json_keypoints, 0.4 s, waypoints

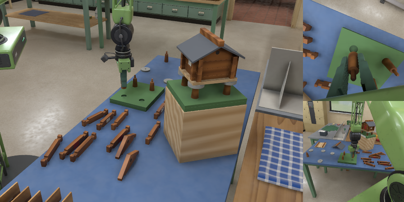R 620 -142 73, 0 0 -100, 0 100 0, 21. Base. Camera 475 -1345 676, 19 85 -49, 98 -21 2
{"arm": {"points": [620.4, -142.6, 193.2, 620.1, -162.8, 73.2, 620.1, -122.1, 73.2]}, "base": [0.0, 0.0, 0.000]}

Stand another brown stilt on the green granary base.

{"arm": {"points": [620.2, -142.0, 182.0, 619.8, -157.6, 62.0, 619.9, -126.6, 62.0]}, "base": [0.0, -0.2, 0.000]}
